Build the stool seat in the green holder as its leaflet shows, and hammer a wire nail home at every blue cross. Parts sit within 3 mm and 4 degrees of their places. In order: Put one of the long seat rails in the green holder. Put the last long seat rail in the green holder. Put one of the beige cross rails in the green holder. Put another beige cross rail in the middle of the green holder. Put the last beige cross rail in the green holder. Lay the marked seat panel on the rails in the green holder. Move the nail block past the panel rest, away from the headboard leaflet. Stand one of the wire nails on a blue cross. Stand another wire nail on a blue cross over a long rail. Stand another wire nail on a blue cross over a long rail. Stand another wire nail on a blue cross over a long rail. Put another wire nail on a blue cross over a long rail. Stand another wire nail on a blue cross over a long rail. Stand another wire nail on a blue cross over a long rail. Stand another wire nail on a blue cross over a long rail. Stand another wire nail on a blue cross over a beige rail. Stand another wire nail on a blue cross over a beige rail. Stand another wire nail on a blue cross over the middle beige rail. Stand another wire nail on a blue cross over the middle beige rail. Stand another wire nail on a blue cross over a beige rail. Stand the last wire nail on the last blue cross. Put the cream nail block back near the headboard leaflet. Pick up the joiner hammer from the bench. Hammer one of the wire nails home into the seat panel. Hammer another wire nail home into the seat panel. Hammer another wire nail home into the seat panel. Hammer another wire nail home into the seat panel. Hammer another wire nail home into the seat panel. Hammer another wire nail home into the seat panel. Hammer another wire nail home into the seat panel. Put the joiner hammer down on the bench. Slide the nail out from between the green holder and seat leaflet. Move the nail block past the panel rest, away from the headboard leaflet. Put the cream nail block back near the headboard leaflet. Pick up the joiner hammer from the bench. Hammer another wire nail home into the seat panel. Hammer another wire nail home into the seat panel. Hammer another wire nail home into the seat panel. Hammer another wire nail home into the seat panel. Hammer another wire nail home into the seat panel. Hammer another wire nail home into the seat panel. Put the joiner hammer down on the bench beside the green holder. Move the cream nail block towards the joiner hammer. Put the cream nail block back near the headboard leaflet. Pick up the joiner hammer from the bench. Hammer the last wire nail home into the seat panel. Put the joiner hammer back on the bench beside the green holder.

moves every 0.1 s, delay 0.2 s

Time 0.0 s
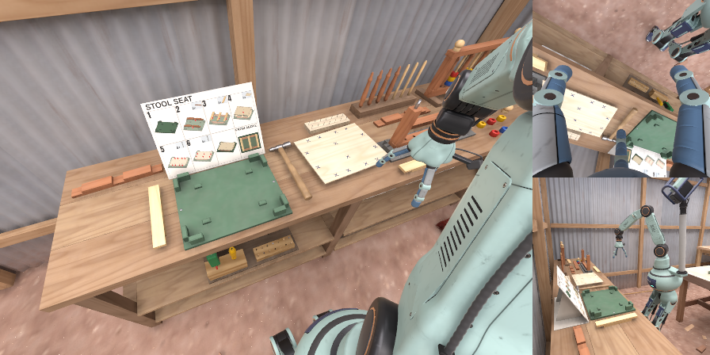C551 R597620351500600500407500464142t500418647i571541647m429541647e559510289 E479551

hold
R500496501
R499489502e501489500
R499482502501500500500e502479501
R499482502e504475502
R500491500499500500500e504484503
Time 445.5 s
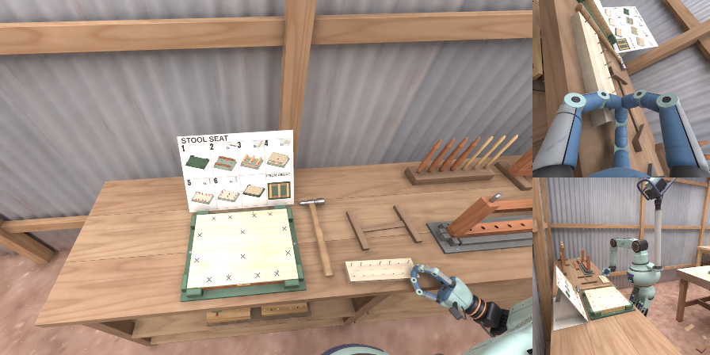C548 R616683321423503564554447566000t500493633i507504633m493504633e639598277 E495548

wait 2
Ri496497497
Ri495497496m505497496
Rt500504497
Rm506497496
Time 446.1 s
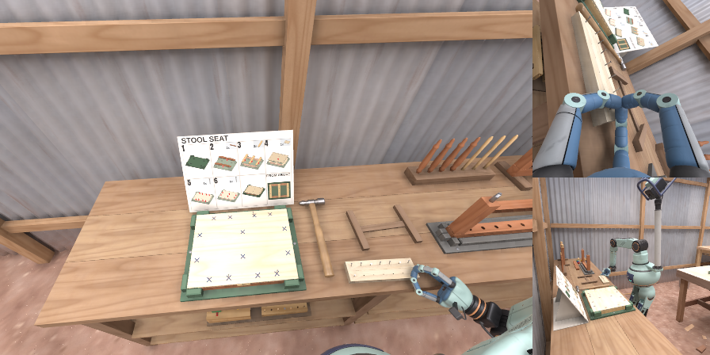C548 R616683321423503564554447566000t500493633i507504633m493504633e639598277 E495548

hold
Rt500501498i497498497m503498497
R500500500t500496499i502501498m498501498
Rt500493500i505503500m495503500
Rt500493500i505503500m495503500
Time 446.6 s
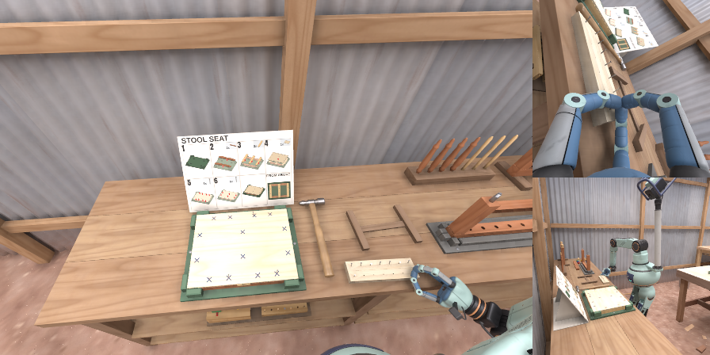C548 R616683321423503564554447566000t500492633i507504633m493504633e639598277 E495548

Rt500494501i504502501
Rt500496501
Rt500497501
hold
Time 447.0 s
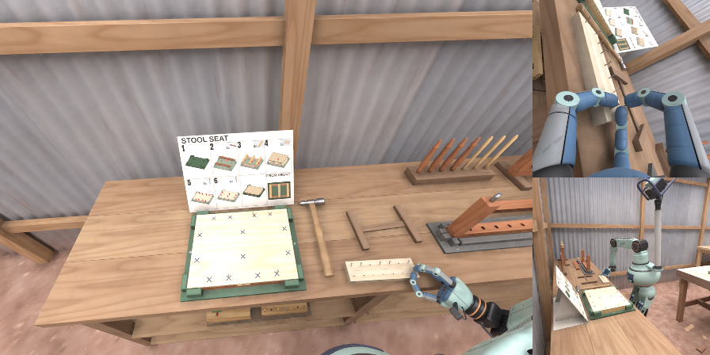C548 R616683321423503564554447566012t500485632i512507633m488507632e639598277 E495548

R500500500
R500499500
Rt500499501
hold
Rt500501500
Rt500502500
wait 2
R505497496499500499500
R509494493498500498500
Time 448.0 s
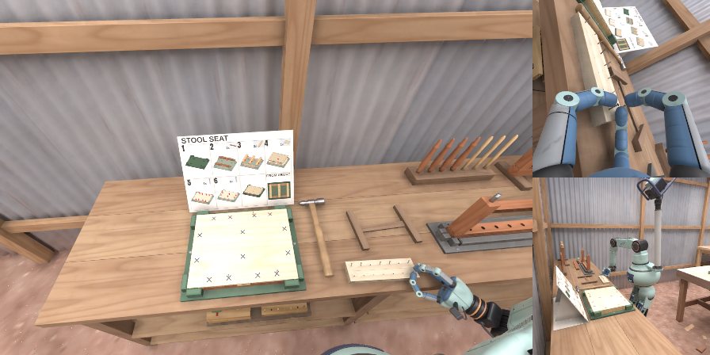C548 R616682321423503564554447566013t500485633i512507633m488507632e639597277 E495548

R507488494495500493500
R503481497491500489500t500499500i502501500m498501500
R502470498487499485500
R500464498485498484500
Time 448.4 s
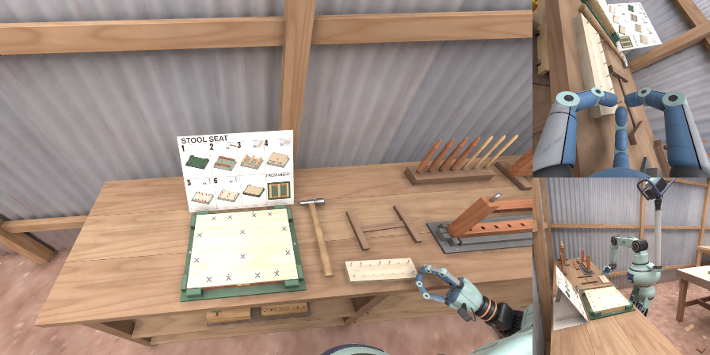C548 R619679319424512564550447569012t500485633i512507633m488507632e640591275 E495548

R491470496482495487500
R483483494479491490500
R480497493476488489500
R481507491474487487500
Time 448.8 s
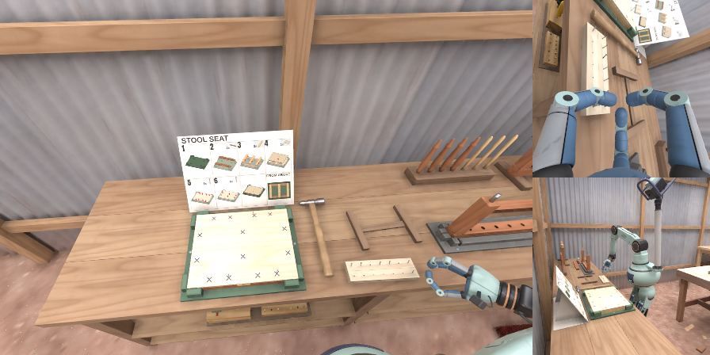C548 R617667317427542554536457583016t500484633i514508633m486508632e632562276 E495548

R486509490475488484500
R492507491477489480500
R498504494480491476500
R503500498483492474500
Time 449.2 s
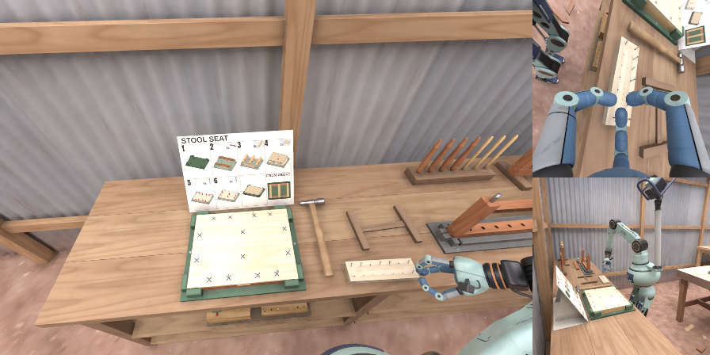C548 R610670312434572521514484598016t500484633i514508633m486508632e620547284 E495548

R508494505488492472500
R512490512494492469500
R512489521500493469500
R511492526504494472500
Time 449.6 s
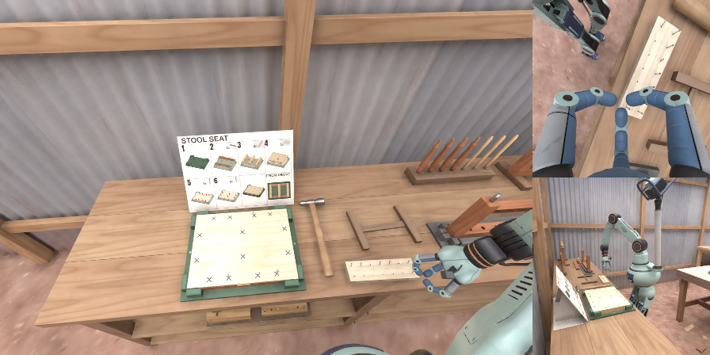C548 R613669312467594498500503600016t500484633i514508633m486508632e603535290 E495548

R506511520503496482500
R502530509501499493500
R501533502
R500523500
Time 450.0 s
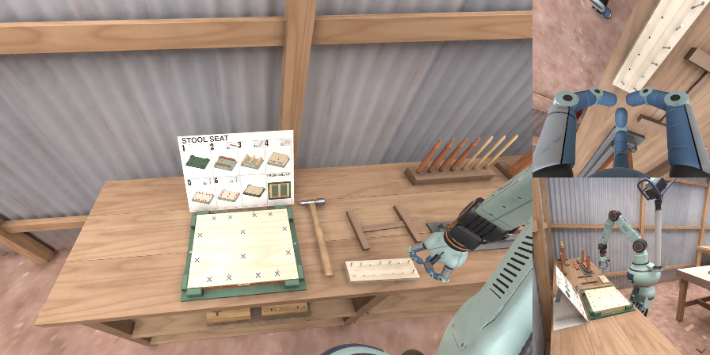C548 R618671321500600500493500600016t500484633i514508633m486508632e591528293 E495548

R499512499
hold
hold
hold
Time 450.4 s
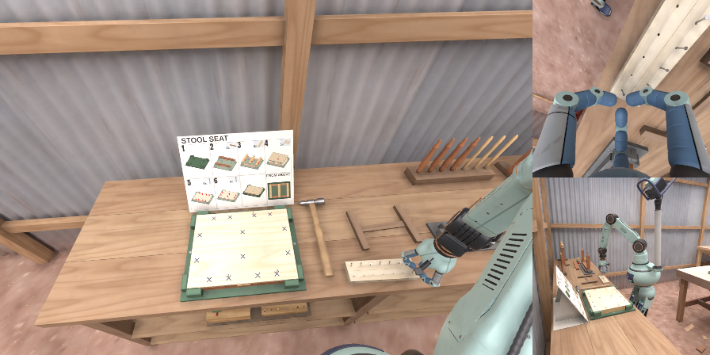C548 R618679321500600500494500600016t500484633i514508633m486508632e595536299 E495548

hold
R500506500
R500511500
R500512500
R499511500
R499511500
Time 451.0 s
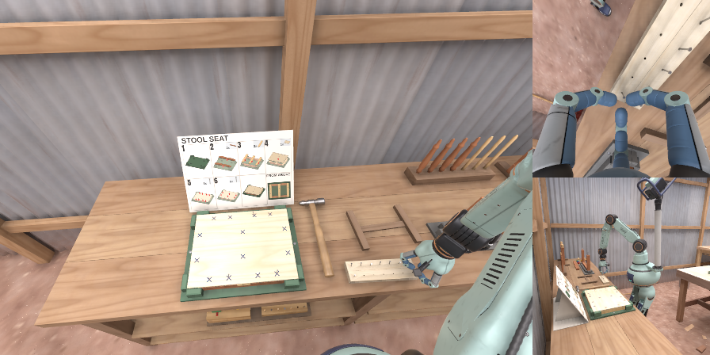C548 R618682320500600500494500600016t500484633i514508633m486508632e596538300 E495548

R500509500
R500505500
hold
hold
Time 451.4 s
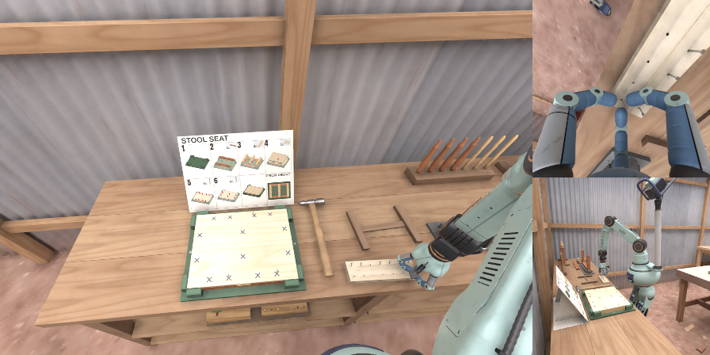C548 R618686321500600500494500600016t500484633i514508633m486508632e597541302 E495548

Rt500506500i495498500m504498500
hold
Ri495497500m504498500
Rt500505500i495497500m504497500
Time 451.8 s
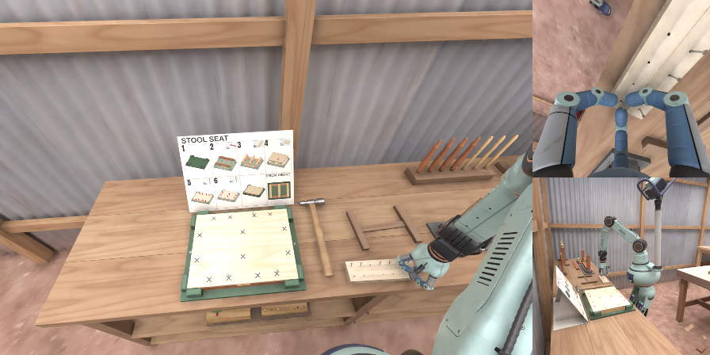C548 R618687321500600500494500600012t500487633i512507633m487507633e597541302 E495548

Rt500505500i496497500m504497500
Rt500505500i495497500m504497500
Rm505498500
Rt500504496i494496495m505497496
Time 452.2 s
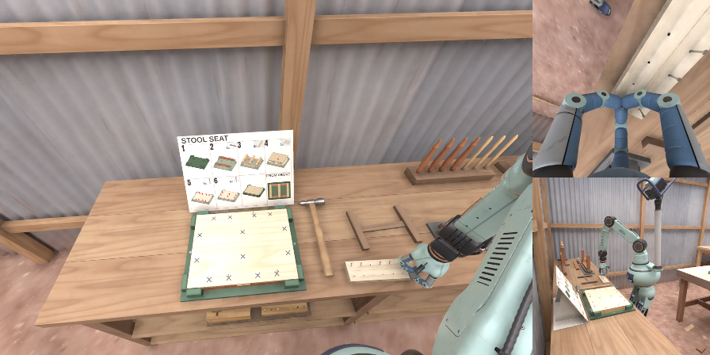C548 R618687321500600500494500600000t500493633i507504633m492504633e597541302 E495548

Rt500511490i485491485m515492486
Rt500517483i477487474m522488475
Rt500518483i476487473m523488475
Ri477487474
